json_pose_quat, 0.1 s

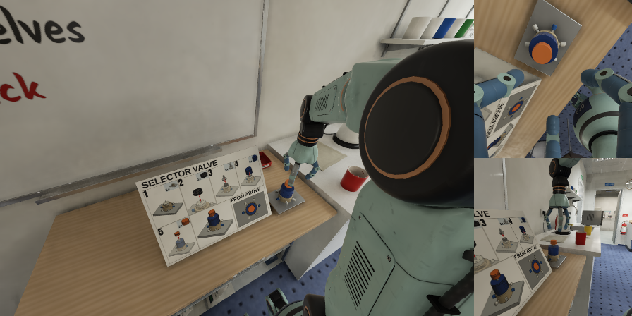R 298 -228 191, 0 0 -100, -100 7 0, 73, tips 0 -45 147, 39 22 147, -38 22 147. Base. Camera 49 167 609, 67 -39 -63, -50 -86 0
{"arm": {"position": [0.298, -0.228, 0.191], "rotation": [0.001, -0.680, 0.733, 0.001], "gripper": 0.073, "thumb": [0.000, -0.045, 0.147], "index": [0.039, 0.022, 0.147], "middle": [-0.038, 0.022, 0.147]}, "base": [0.000, 0.000, 0.000]}

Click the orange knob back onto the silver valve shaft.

{"arm": {"position": [0.276, -0.213, 0.205], "rotation": [0.000, -0.680, 0.733, 0.005], "gripper": 0.089, "thumb": [0.000, -0.053, 0.146], "index": [0.045, 0.026, 0.146], "middle": [-0.046, 0.026, 0.147]}}
